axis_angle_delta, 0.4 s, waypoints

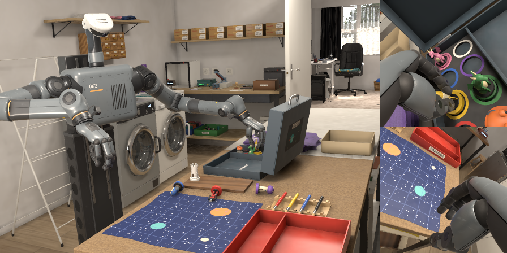R 562 -297 185, 1 -1 -100, 99 16 1, 34, tips 17 21 124, 26 72 125, 6 72 125, -13 40 67. L 414 568 50, 0 1 -100, -89 -45 0, 7, tips 17 -34 124, 24 -56 124, 6 -58 124, -14 -42 57. Base. Camera 1761 -885 546, -77 61 -19, 63 78 -5

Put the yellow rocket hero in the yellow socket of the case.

right position: 0.0 0.0 0.0; rotation: -0.59 0.53 0.60 0.1; gripper: 3.4; thumb: 0.0 0.0 0.0; index: 0.0 0.0 0.0; middle: 0.0 0.0 0.0; ring: 0.0 0.0 0.0
left position: -0.1 0.1 -0.3; gripper: 0.0; thumb: 0.0 -1.1 -0.4; index: 0.0 0.3 -0.1; middle: 0.0 0.6 -0.3; ring: 0.0 0.1 0.0
base: 0.0 0.0 0.0
